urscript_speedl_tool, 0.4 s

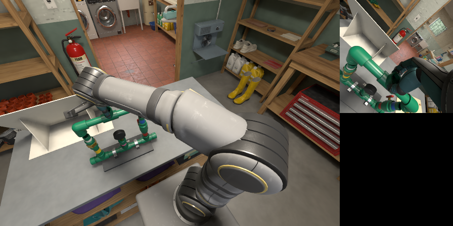R -222 380 336, 0 100 1, -45 -1 89, 27, tips 12 19 104, 20 58 105, 5 59 105. Base. Camera 1511, 0 75 66, 100 0 0

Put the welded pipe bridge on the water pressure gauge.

speedl(in_tool([-0.001, -0.001, 0.001, 0.01, 0.01, 0.00]), a=5)
rq_move(217)
set_thumb([0.000, 0.000, 0.000])
set_index([0.000, 0.000, 0.000])
set_middle([0.000, 0.000, 0.000])
set_base([0.000, 0.000, 0.000])
